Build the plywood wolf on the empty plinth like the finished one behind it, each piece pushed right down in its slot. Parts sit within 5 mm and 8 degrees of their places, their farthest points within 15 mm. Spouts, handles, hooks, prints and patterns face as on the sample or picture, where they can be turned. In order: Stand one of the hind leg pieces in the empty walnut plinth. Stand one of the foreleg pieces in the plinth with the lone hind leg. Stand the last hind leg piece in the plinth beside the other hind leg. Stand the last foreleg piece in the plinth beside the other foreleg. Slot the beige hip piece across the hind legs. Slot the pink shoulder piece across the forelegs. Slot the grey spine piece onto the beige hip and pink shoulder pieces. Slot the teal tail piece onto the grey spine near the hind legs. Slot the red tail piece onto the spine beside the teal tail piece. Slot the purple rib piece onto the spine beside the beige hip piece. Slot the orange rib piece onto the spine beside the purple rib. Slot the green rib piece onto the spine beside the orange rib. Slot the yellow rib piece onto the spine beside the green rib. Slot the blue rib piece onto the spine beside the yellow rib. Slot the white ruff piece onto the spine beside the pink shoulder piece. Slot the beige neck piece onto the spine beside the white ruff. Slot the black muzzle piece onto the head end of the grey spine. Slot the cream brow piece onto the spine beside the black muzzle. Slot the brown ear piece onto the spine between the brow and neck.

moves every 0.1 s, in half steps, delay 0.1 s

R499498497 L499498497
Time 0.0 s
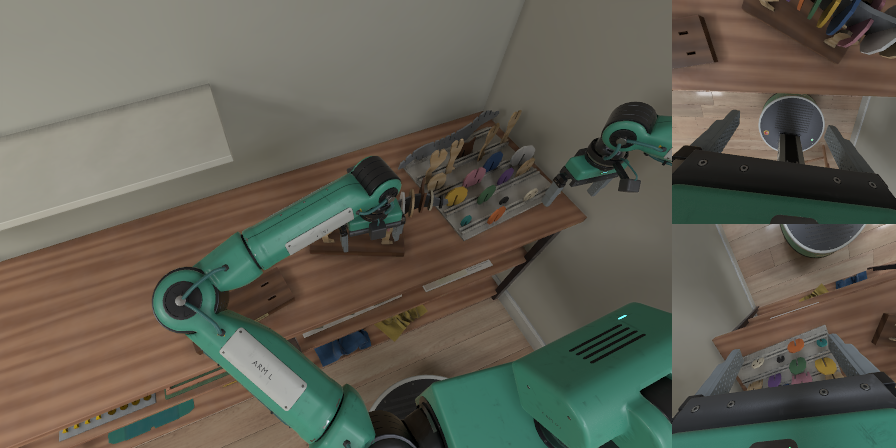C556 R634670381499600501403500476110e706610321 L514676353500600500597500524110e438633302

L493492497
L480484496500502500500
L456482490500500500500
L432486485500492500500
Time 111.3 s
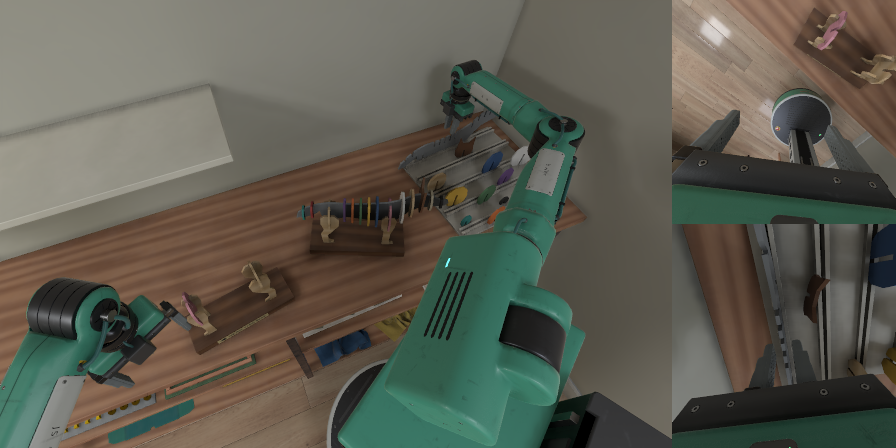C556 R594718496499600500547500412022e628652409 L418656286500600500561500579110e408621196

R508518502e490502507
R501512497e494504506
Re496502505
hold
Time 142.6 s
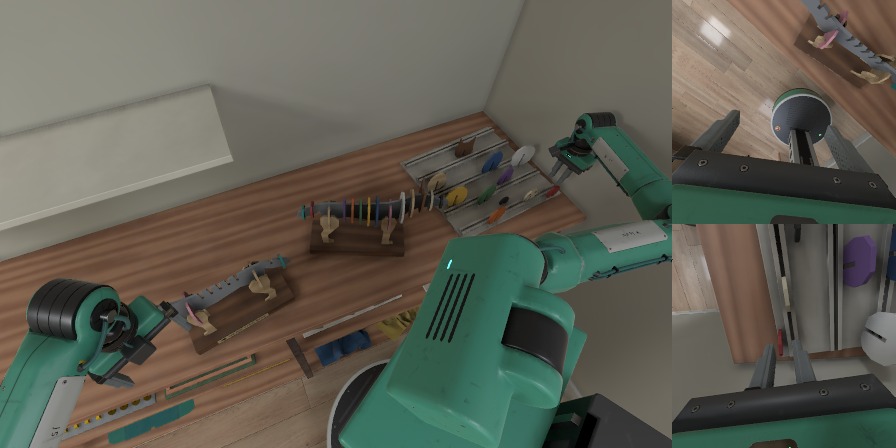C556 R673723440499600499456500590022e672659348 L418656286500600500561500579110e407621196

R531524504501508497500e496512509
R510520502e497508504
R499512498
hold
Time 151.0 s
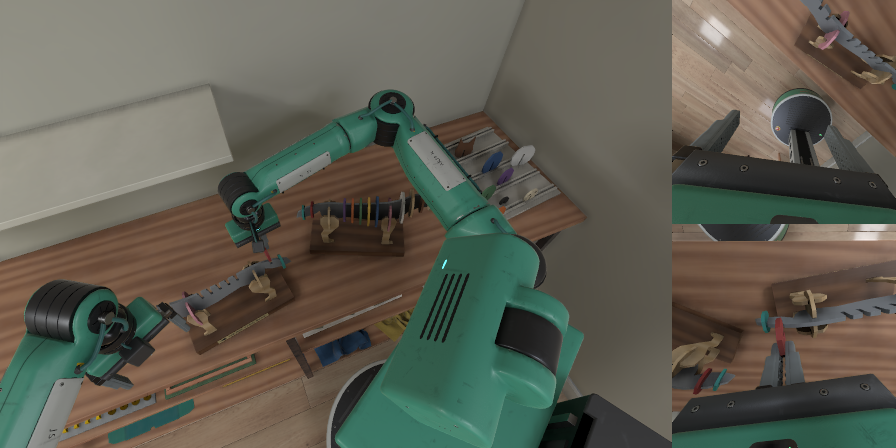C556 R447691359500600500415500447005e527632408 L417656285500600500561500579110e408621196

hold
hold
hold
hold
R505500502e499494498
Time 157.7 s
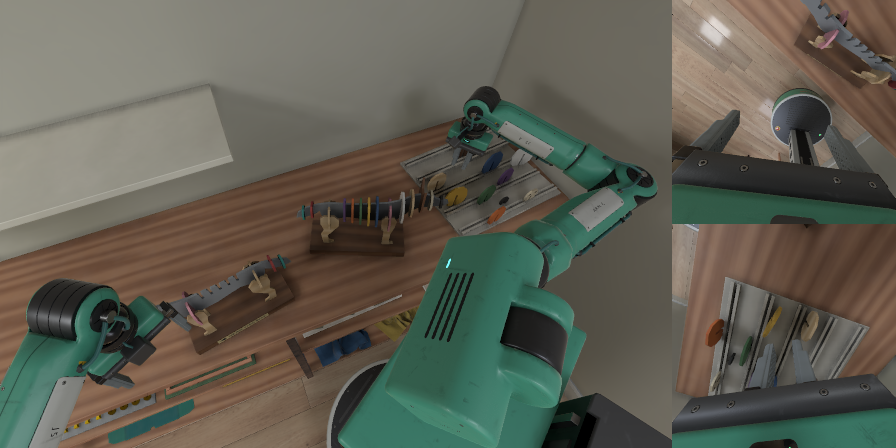C556 R589700437499600500419499558022e659662377 L418656286500600500561500579110e407621196

R596526535502524499500e517508468
R597530534502524499500e515506472
R597530534502522499500e512506476
R594532532500522500500e509506482
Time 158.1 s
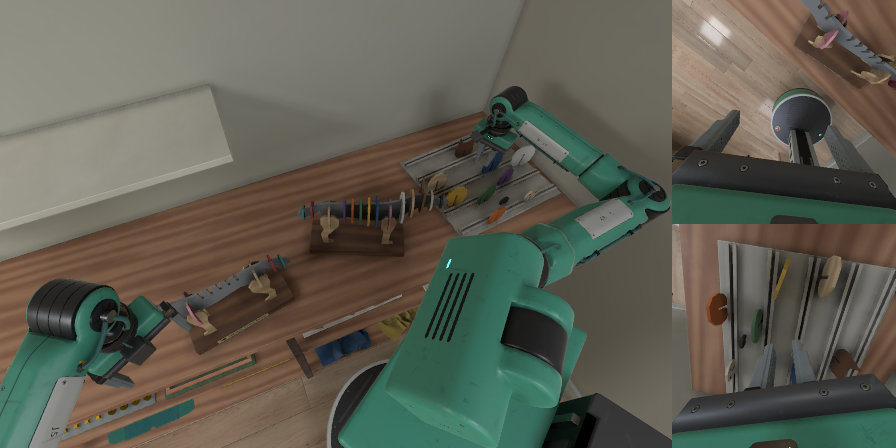C556 R611706446500600501431499572022e663664369 L418656286500600500561500579110e407621196

R593534530500522500500e505506488
R593536530500520500500e502506492
R587534528500518500500e501502497
R571532523502516499500e499500503
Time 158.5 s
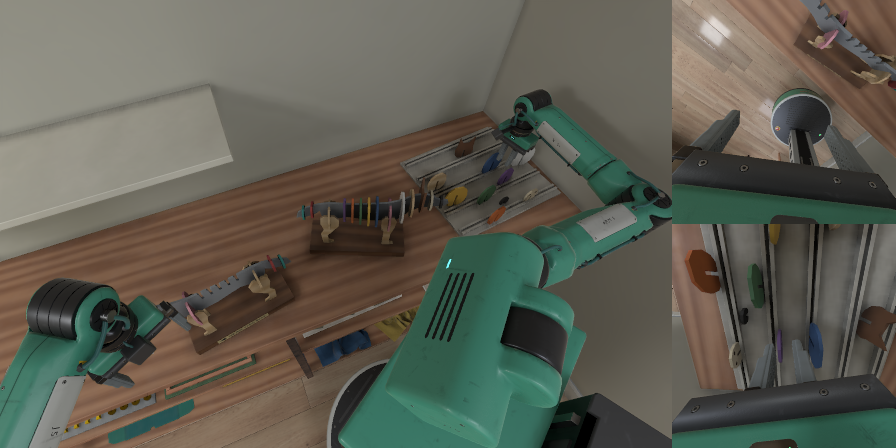C556 R631715453499600500443500582022e665665366 L418656286500600500561500579110e407621196

R551528516502512499500e497506504
R527524508502506499500
R508522502
R501512497
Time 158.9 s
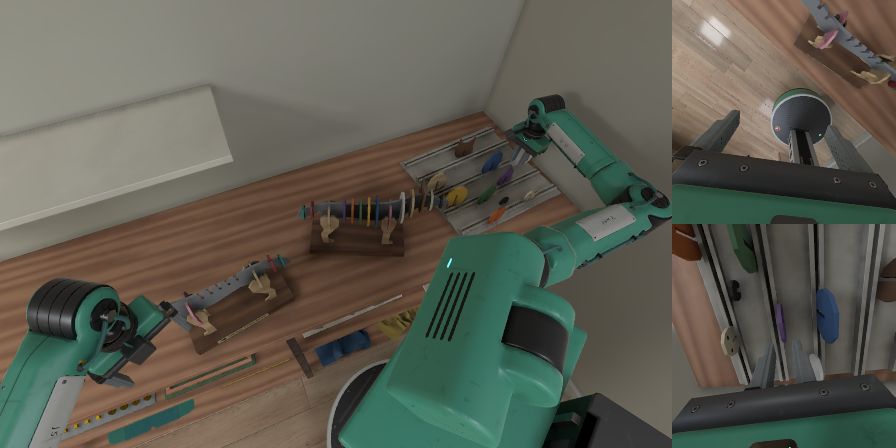C556 R643722457499600500451499587022e665666366 L418656286500600500561500579110e407621196

R499502498500500500500
hold
hold
hold
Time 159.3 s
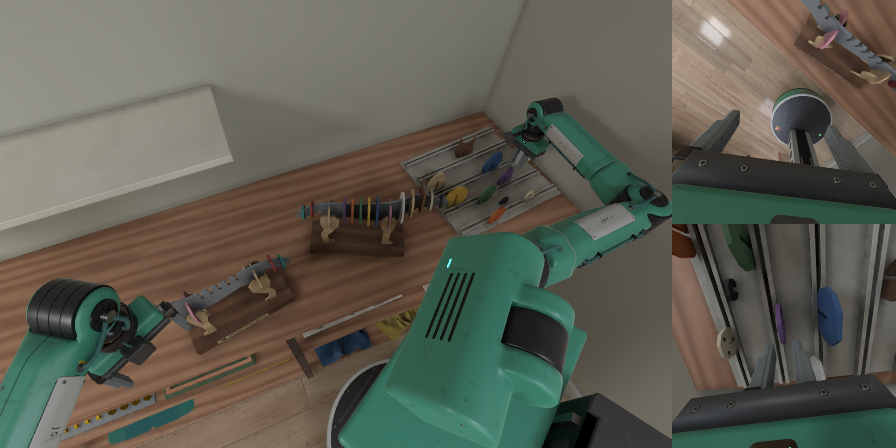C556 R643724457499600500451500587022e665666366 L418656286500600500561500579110e407621196

hold
R499496494
R497496495
hold
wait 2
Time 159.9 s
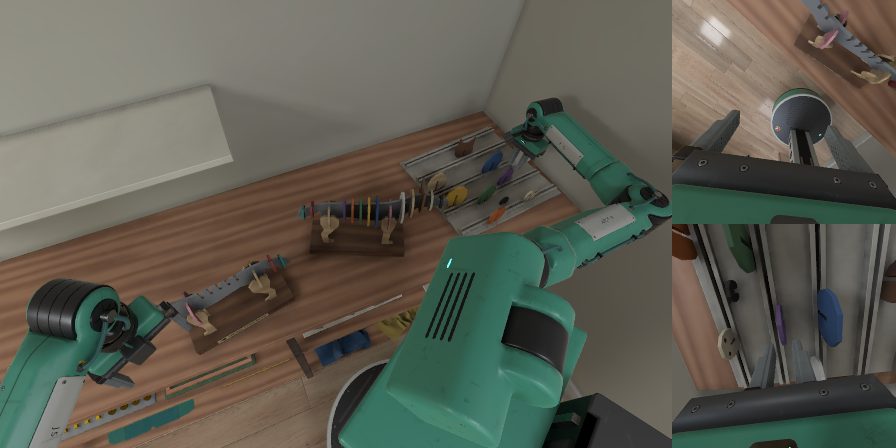C556 R643723457499600500451500587022e665666366 L418656286500600500561500579110e407621196

R503516496
R503534496
R502540495e498510501
R501536497e496514502
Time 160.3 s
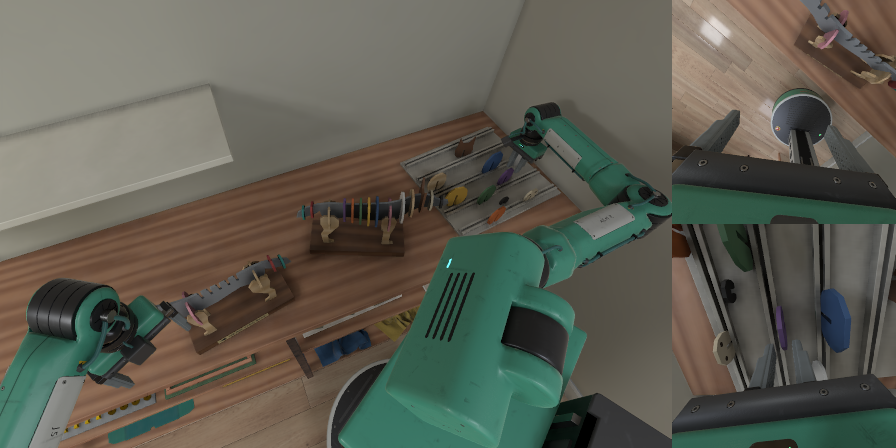C556 R643729457499600500451500587022e665666366 L418656286500600500561500579110e407621196

R501520497e498506501
R501504497
hold
R501498497500502500478
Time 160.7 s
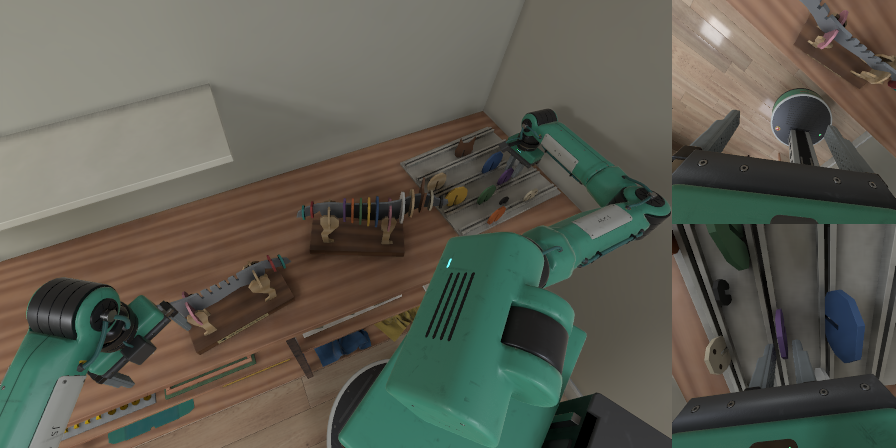C556 R643733457499600500451500587022e664668366 L418656286500600500561500579110e407621196

hold
hold
hold
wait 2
R498476496
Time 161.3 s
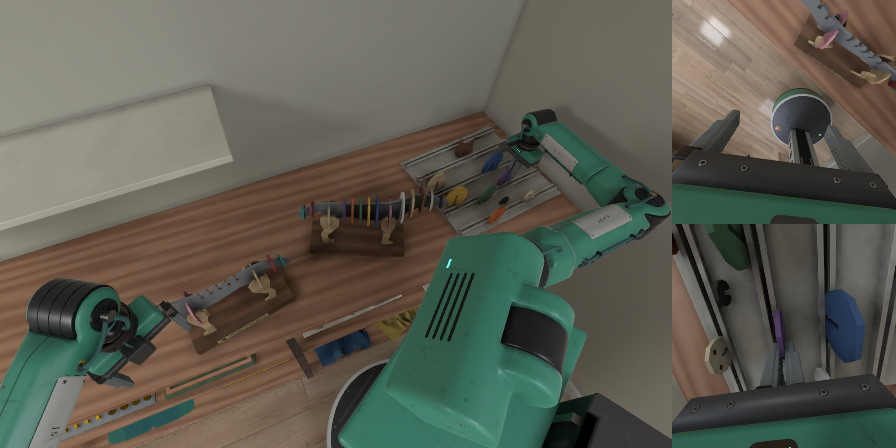C556 R643733457499600500452500588005e664667366 L418656286500600500561500579110e407621196

R491454496501498502500
R471438488501494502500e503494496
R448430483500492500500e500498500
R426432476499490498500
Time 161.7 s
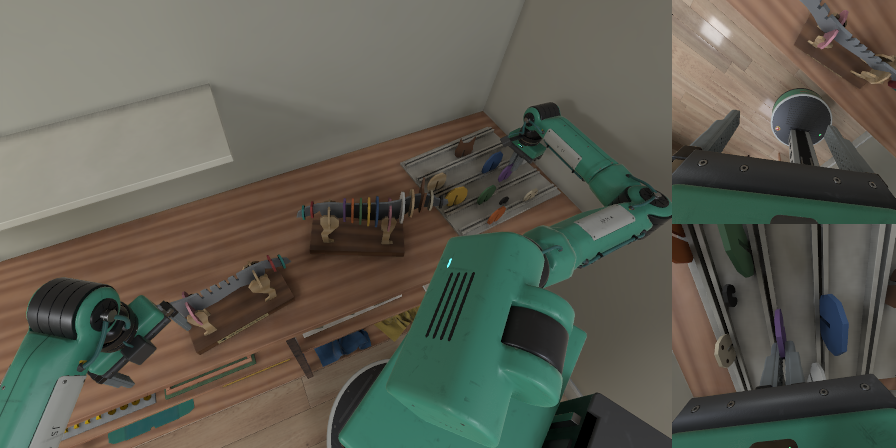C556 R640725456499600500450499587005e665666365 L418656286500600500561500579110e407621196

R413442472500486500500
R406450468500484500500e494494514
R403456467500486500500e489500522
R402460468500486500500e485494531
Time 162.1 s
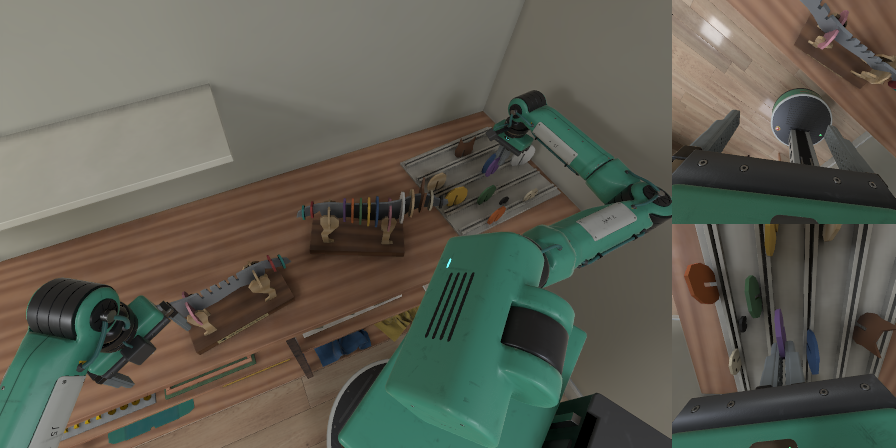C556 R622712450500600501442499581005e664665367 L418656286500600500561500579110e407621196

R401462467498482501500e484488533
R403464466498482501500e481488537
R401462467501482502500e477486542
R400462465502480499500e473486546
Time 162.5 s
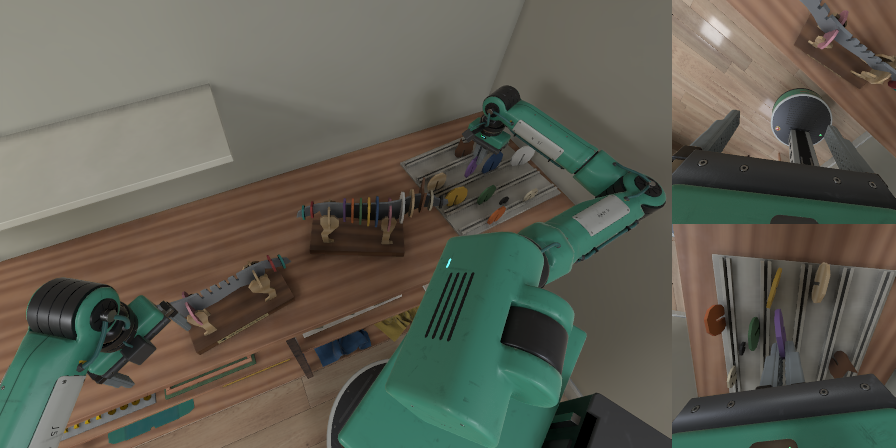C556 R601704444500600500432500574005e661663374 L418656286500600500561500579110e407621196

R403464466502478499500e465484553
R403466466500478500500e463484554
R402464464500476500500
R402464464502476499500
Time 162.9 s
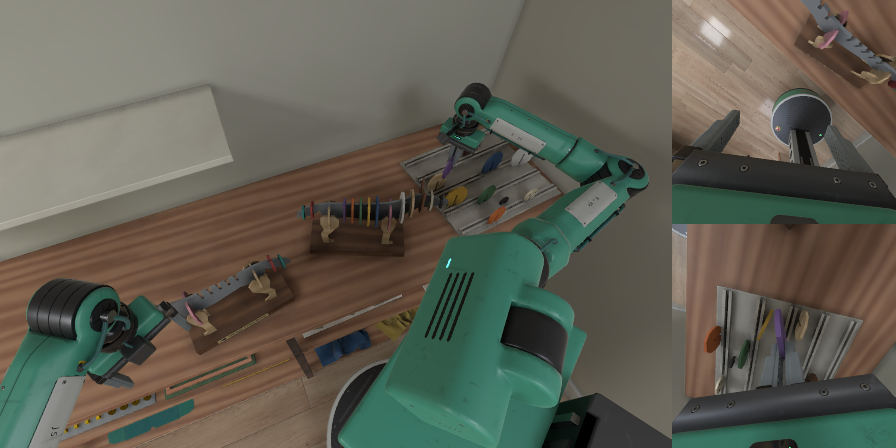C556 R579697437501600502421500562005e654659384 L418656286500600500561500579110e407621196

R401466462502476499500
R404468460503474501500
R403468459501474502500
R404470456500476500500
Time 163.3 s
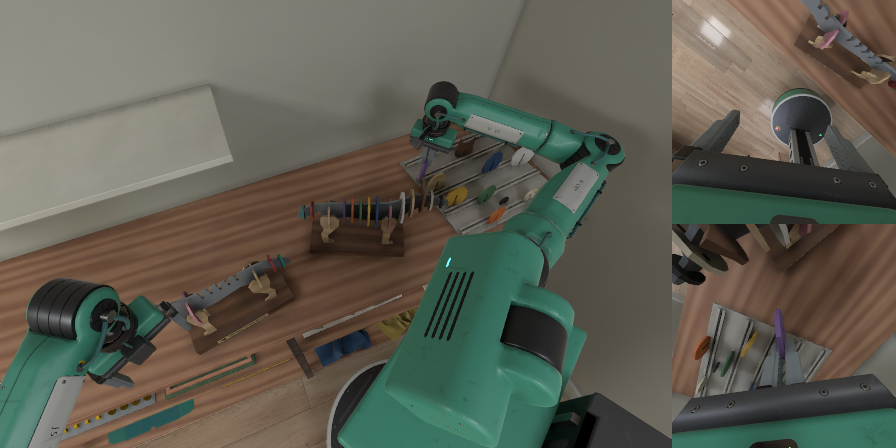C556 R557690429501600503411500546005e643653397 L418656286500600500561500579110e407621196

R401470455500476500500
R402472452498476501500
R403474450498476501500
R407476448498476501500e412464542
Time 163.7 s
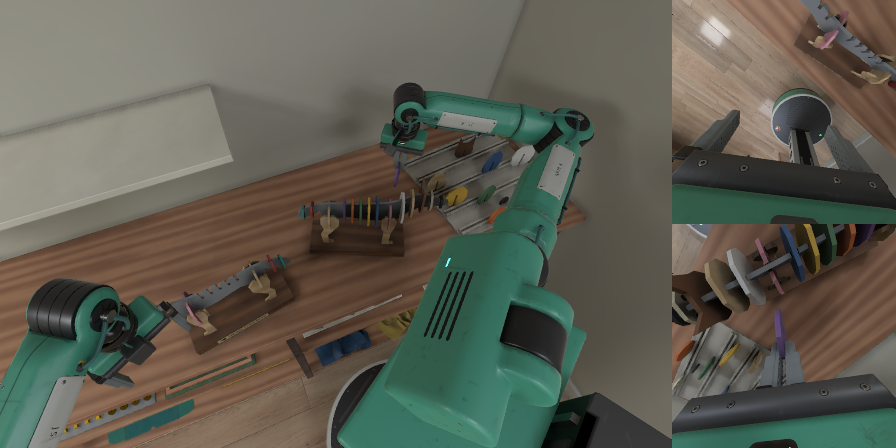C556 R535683419501600503404500529005e626646409 L418656286500600500561500579110e407621196

R408476447496476502500e406462536
R407478445496476502500e403460531
R406480443496476502500
R408482442496476502500
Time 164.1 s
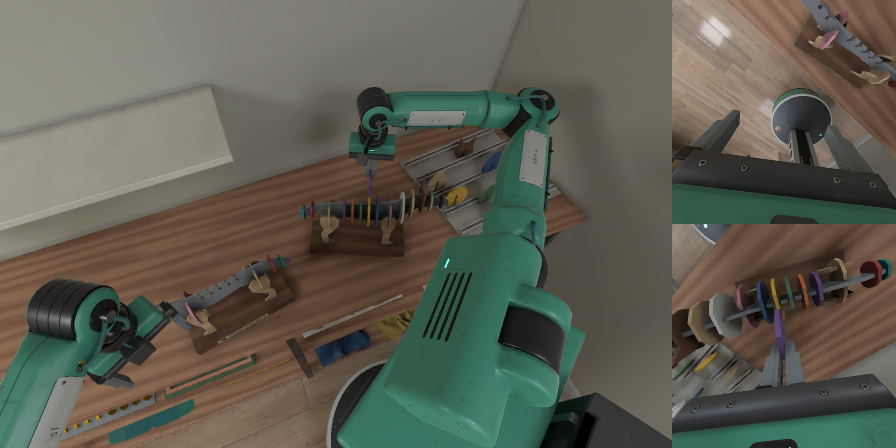C556 R514679408500600501401500511005e606638418 L418656286500600500561500579110e408621196

R408484442496478502500
R409486440498478501500
R409488440498478501500e390472502
R411490439498480501500e393474495
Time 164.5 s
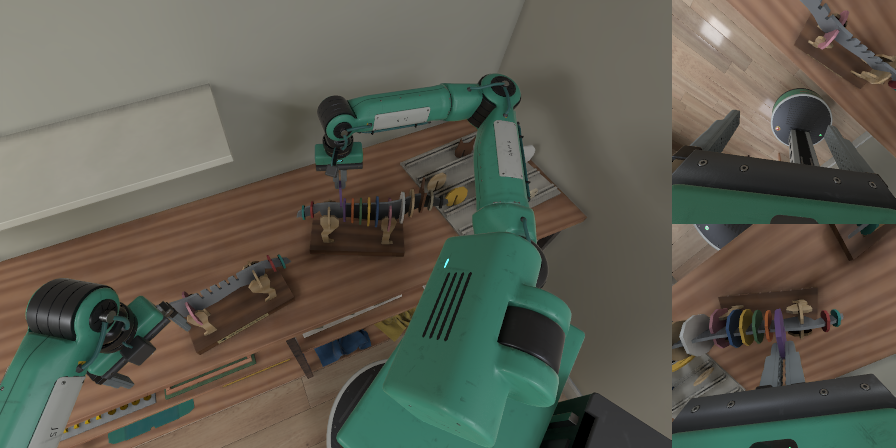C556 R494676396500600499400500493005e583632421 L418656286500600500561500579110e408621196

R413490438498480501500e392478489
R412494436498480501500
R412498436499480503500
R413500435501480502500
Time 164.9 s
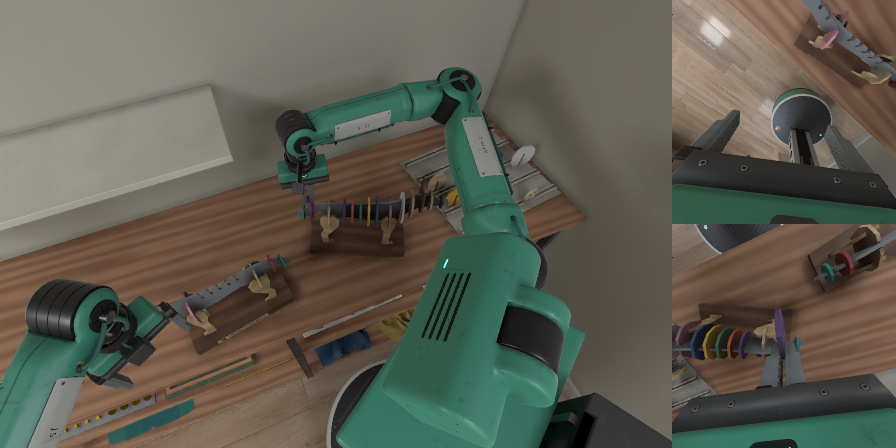C556 R474674382500600498402500478005e560626419 L418656285500600500561500579110e408621196

R415502434501482502500
R414504432501484502500e397492460
R415506434501484502500e403492454
R418506435501482502500
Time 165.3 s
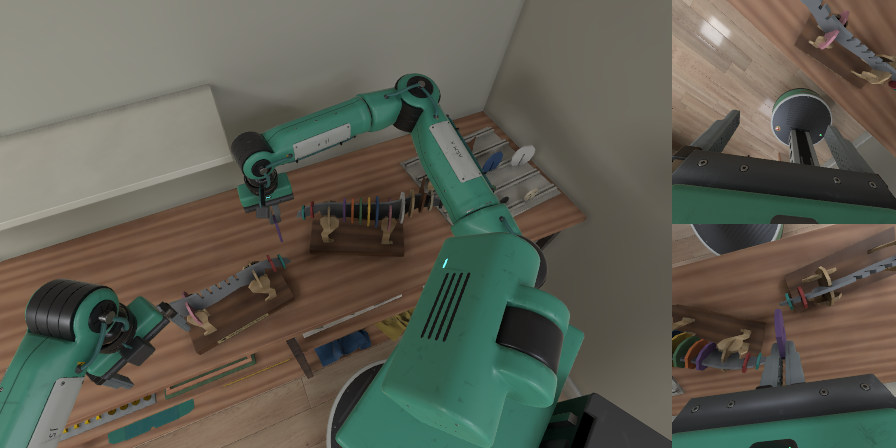C556 R452675366500600498407500463005e531624409 L418656285500600500561500579110e408621196

R418508435501482502500
R420510438501484502500
R427510444501486502500
R448510457501490502500
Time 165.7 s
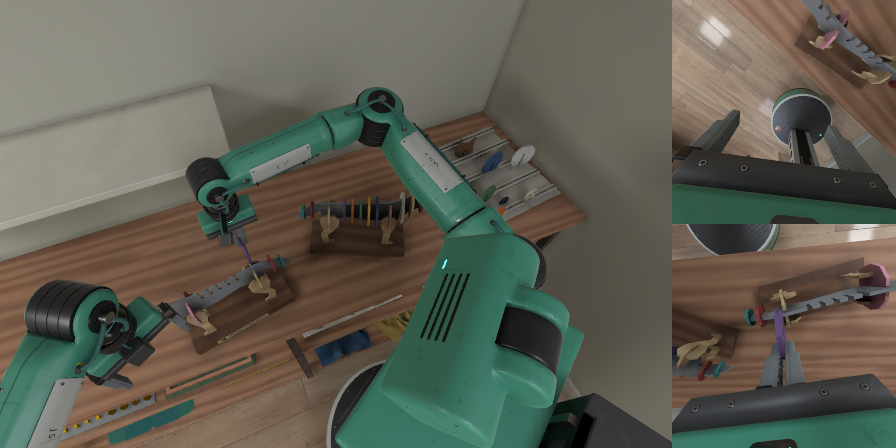C556 R436677353501600499412500453005e517625400 L417656285500600500561500579110e408621196

R468512474501494502500
R488520490499496503500
R499524498
R503516501
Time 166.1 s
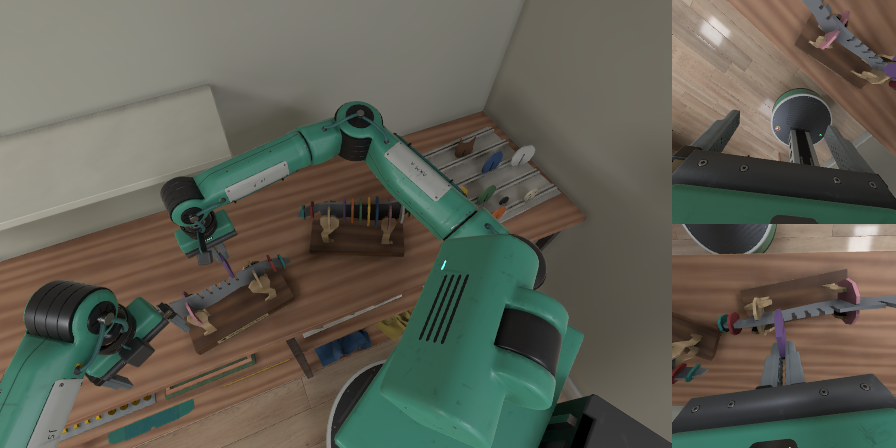C556 R427680346500600499415500448005e508628393 L417656285500600500561500579110e408621196

R504504500
hold
hold
hold
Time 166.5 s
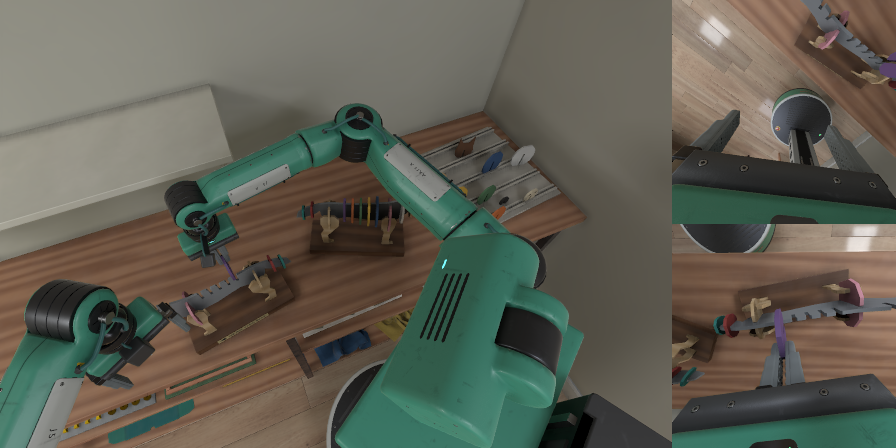C556 R427683346500600499415499447005e508629394 L417656285500600500561500579110e408621196

hold
R505498502
R506500503
hold
hold
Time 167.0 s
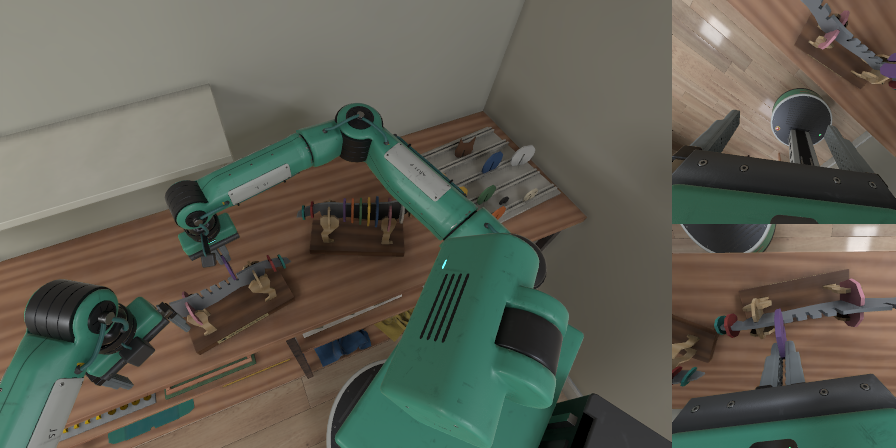C556 R427683347500600499415499447005e508629394 L417656285500600500561500579110e408621196

hold
R505500502
R505504502503500501500
R505506502
R504506500
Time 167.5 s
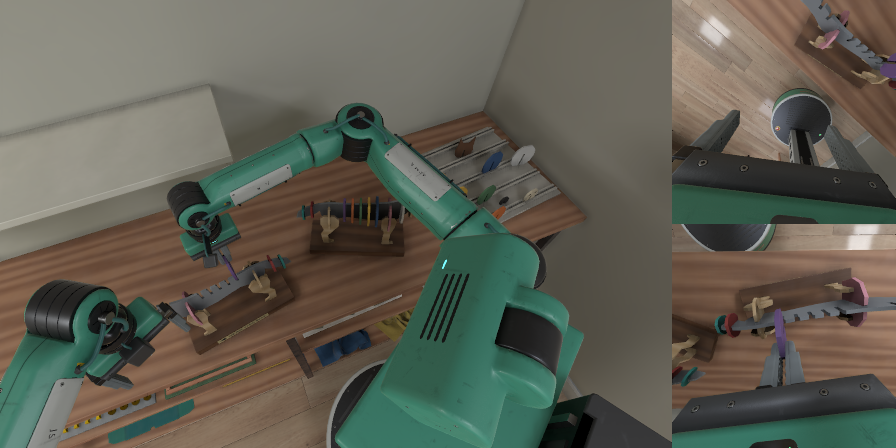C556 R428684347499600500415500447005e509629394 L418656285500600500561500579110e408621196

R503510501
R503516501
R502524499
R504534500e496514500
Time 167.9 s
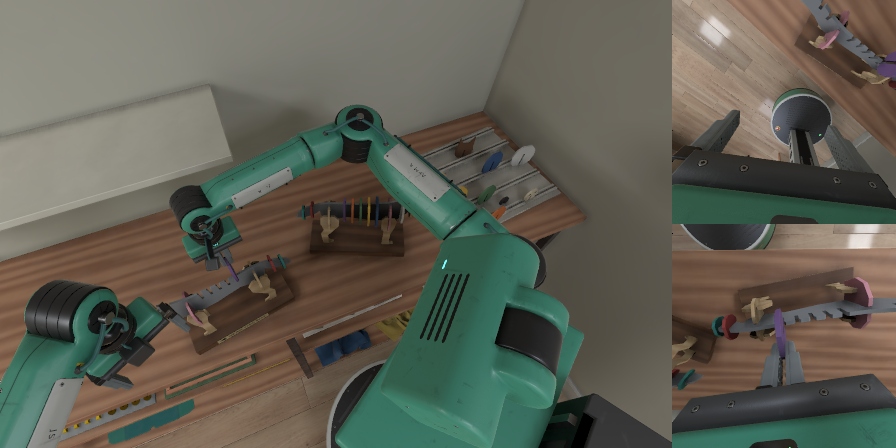C556 R428686347499600500415499447005e509630395 L417656285500600500561500579110e408621196

R505544502
R503548501
R503548501
R503548501
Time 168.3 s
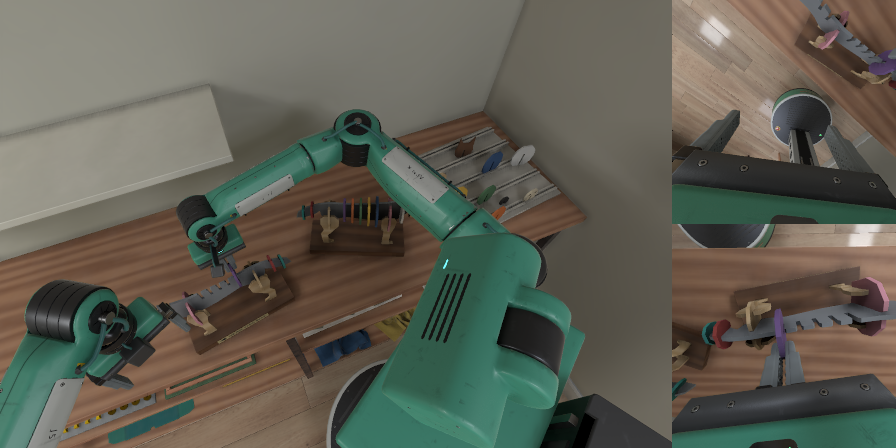C556 R428695347499600500415499447005e508634395 L418656285500600500561500579110e408621196

R504546500
R505542502
R505524502
R505512502
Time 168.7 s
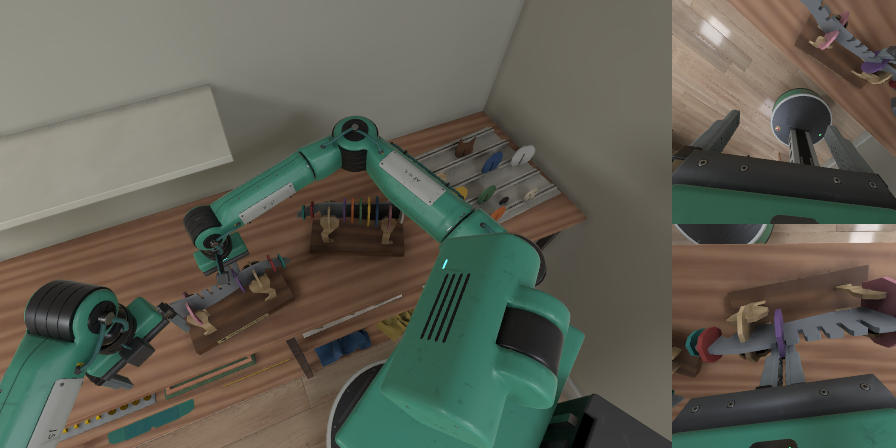C556 R427702347499600500415499447005e507638395 L418656285500600500561500579110e408621196

hold
hold
R504506500
R504500500500500500510
R504500500500500500505
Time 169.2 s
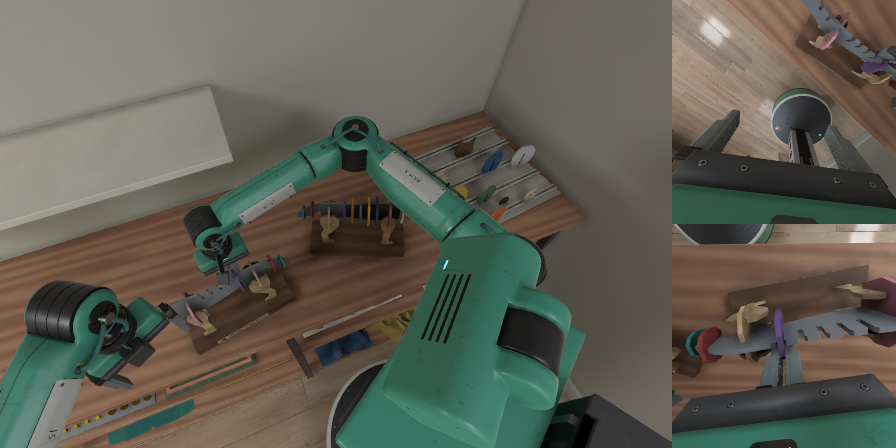C556 R427702347499600500415499448005e507638395 L417656285500600500561500579110e408621196

hold
hold
R503492501
R503478501
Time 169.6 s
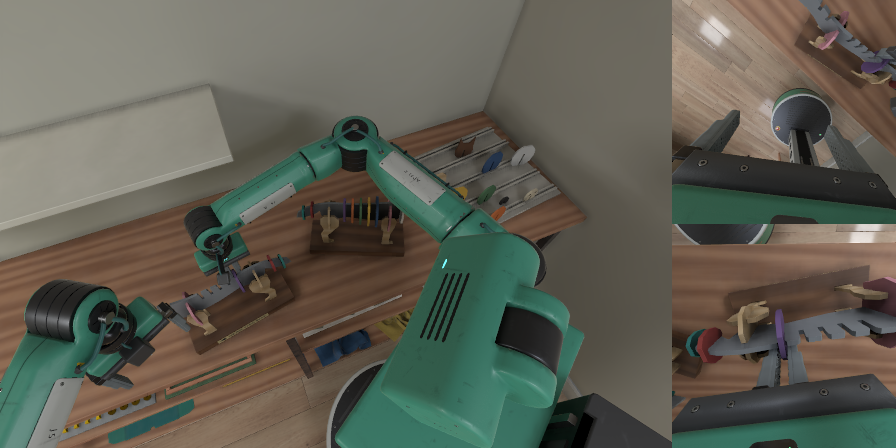C556 R428703347499600500415499448010e508638395 L418656285500600500561500579110e408621196

R504460503
R515446508500504500500
R534438516500506500512
R559440530499510498500
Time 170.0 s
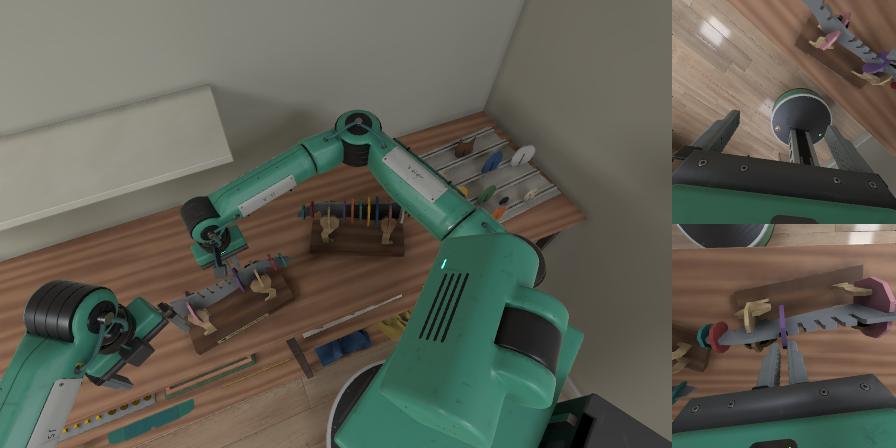C556 R429694348499600500414499449015e509635396 L417656285501600500561500579110e408621196

R582446543497514499500e570470547
R592456549497516499500e584474553
R593462548497516499500
R596468544498518496500
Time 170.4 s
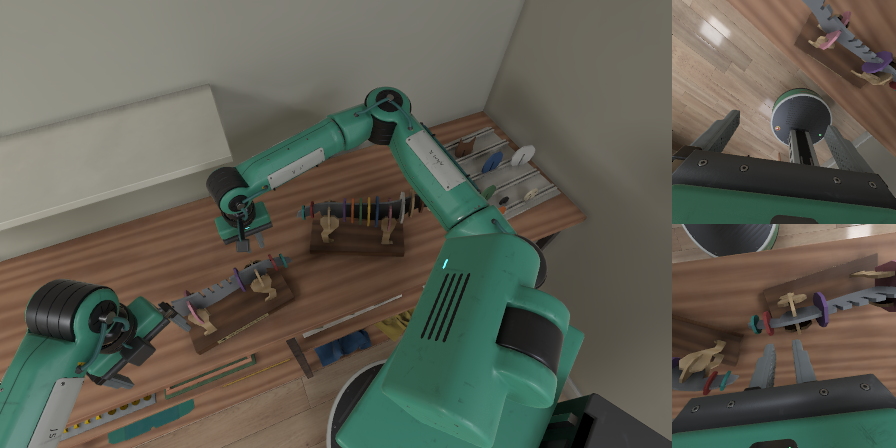C556 R446683357499600499409499458022e524628406 L418656285500600500561500579110e408621196

R599472545499520498500
R600474544499520498500
R604478542502522499500e600492531
R605482539502524499500e603492524
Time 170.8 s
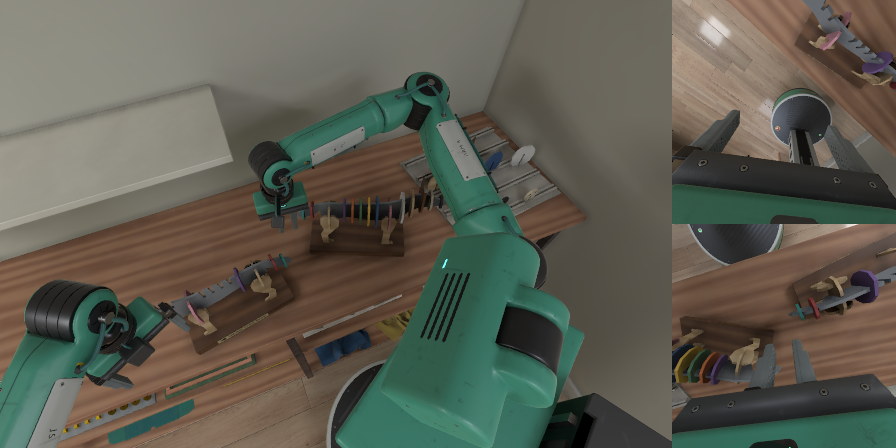C556 R467677367499600498404499472022e545626415 L418656285501600500561500579110e408621195

R604484538502524499500
R604486538502526499500
R606486537504528498500
R607488536504528498500
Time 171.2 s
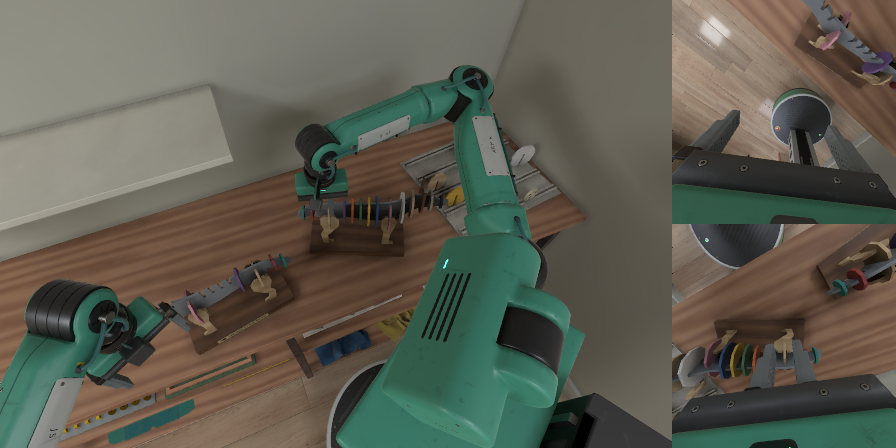C556 R490674375499600500400499491022e569626420 L418656285501600500561500579110e408621196

R607490536504528498500
R606494534504528498500e612520490
R606494534504530498500
R607494531502530499500
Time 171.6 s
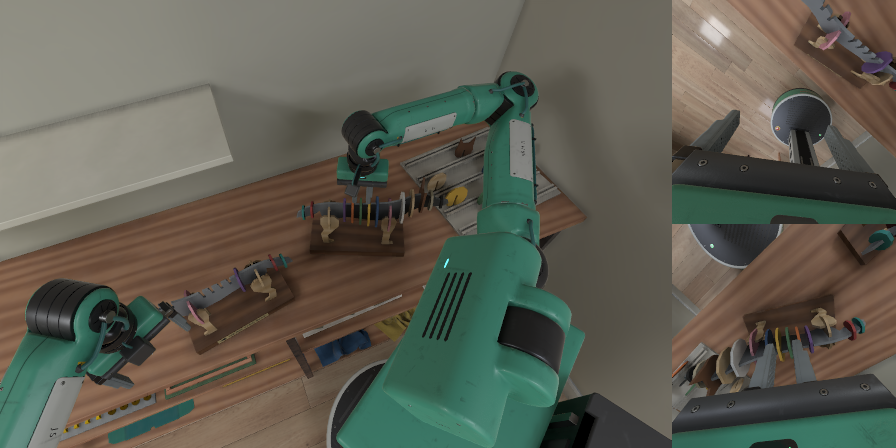C556 R513672383499600503401499512022e594630419 L418656286500600500561500579110e408621196

R607496531502530499500
R607498531502532499500
R606502530501534497500
R606506530499534498500
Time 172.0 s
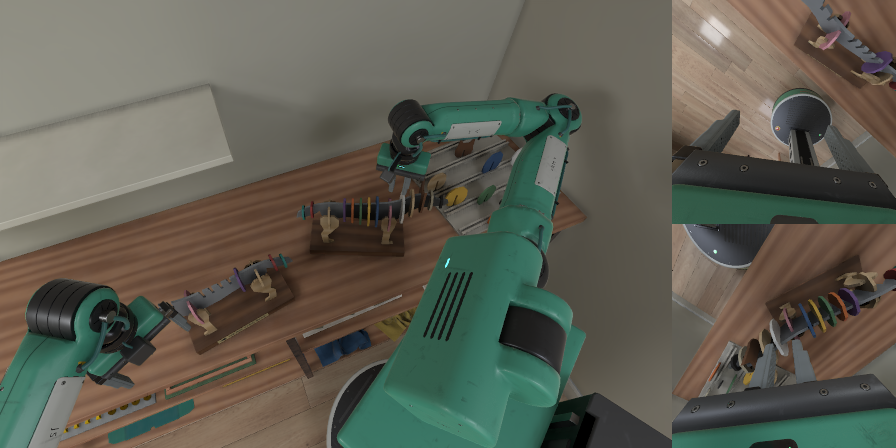C556 R536672390500600504406498535022e620640412 L418656286500600500561500579110e408621196

R606510530499534498500
R605518528499532498500e593570428
R603526527500530500500e587570420
R600534526500526500500e581552409
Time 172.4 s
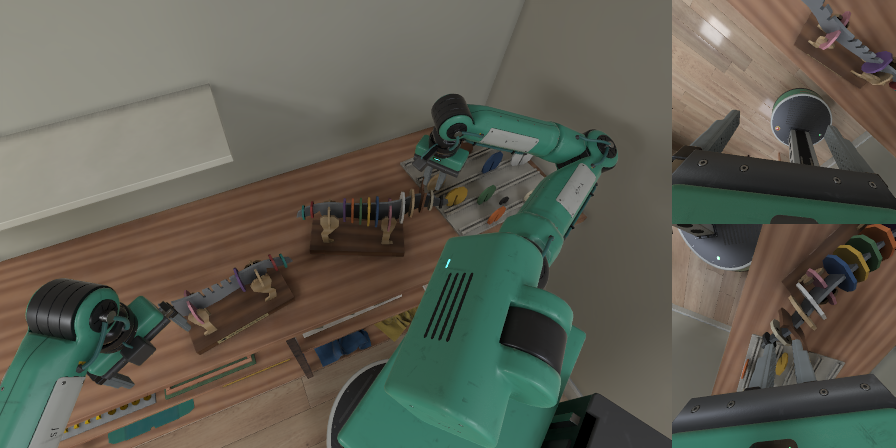C556 R559675397501600503418499557022e642654398 L418656286500600500561500579110e407621196

R600540526499524498500e583524397
R597546525500522500500e580498387
R594552523500520500500e574476384
R591554522500518500500e561458388
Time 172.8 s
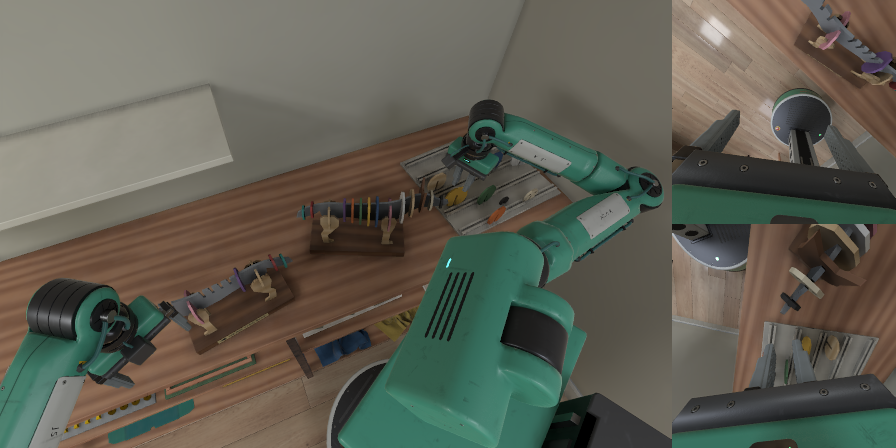C556 R580685403500600502429499571022e661661375 L418656286500600500561500579110e407621196

R590556525500516500500e549444397
R587560524500514500500e532462415
R585560523501514502500e522490427
R585564523501514502500e516506437
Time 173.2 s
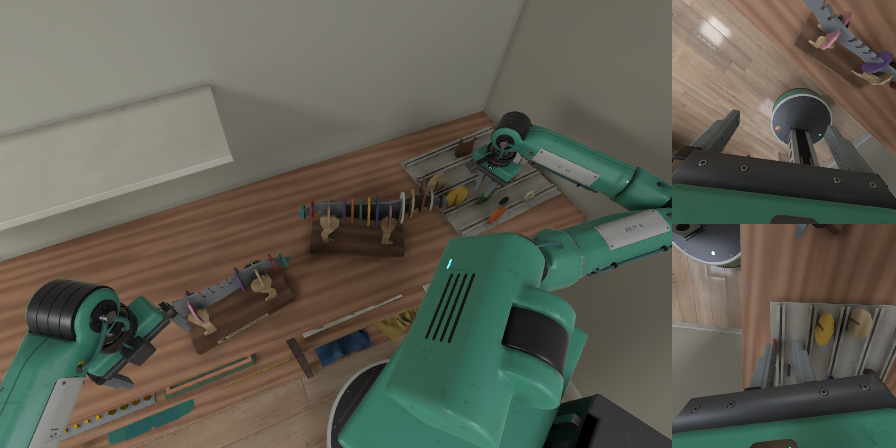C556 R602700409500600501439500579022e672652349 L418656286500600500561500579110e407621196

R585564523500514500500e513510448
R584562521500514500500e509508457
R578560520500514500500e505506468
R563552516502510499500e504506478
